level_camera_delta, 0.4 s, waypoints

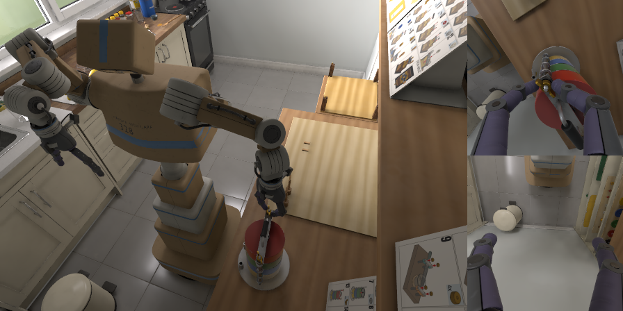R -495 564 494, 0 100 0, 95 0 -32, 126, tips 0 -74 146, 0 74 147. L 60 717 418, 0 100 1, 71 0 -70, 16, tips 0 17 146, 0 -15 146. Base. Camera 957, -5 74 67, 100 7 0

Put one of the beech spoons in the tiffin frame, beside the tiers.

R500500500 L500471500500500500503t500501500i500498500 B500500500
